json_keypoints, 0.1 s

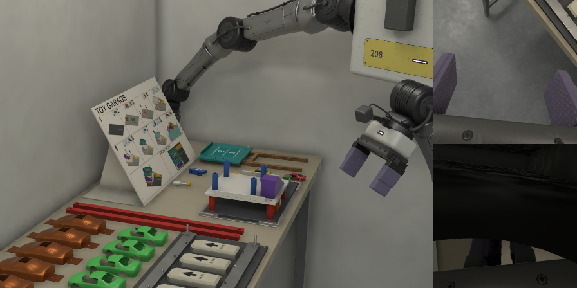R 176 -870 36, 25 -23 -94, -67 -75 0, 12. L 466 198 277, 54 -19 -82, -34 -94 0, 94. Base. Camera 1451 893 724, -62 -72 -31, -76 65 2
{"right": {"points": [145.9, -842.9, 148.7, 186.8, -858.2, 35.8, 165.1, -882.4, 35.9]}, "left": {"points": [400.8, 221.1, 375.1, 446.3, 144.5, 276.5, 484.8, 251.8, 276.9]}, "base": [0.0, 0.0, 0.000]}

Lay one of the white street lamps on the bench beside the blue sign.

{"right": {"points": [146.2, -842.2, 173.0, 183.1, -862.0, 60.1, 169.4, -877.3, 60.2]}, "left": {"points": [400.7, 221.0, 399.7, 446.1, 144.4, 301.1, 484.8, 251.7, 301.5]}, "base": [-0.1, 0.2, 0.000]}
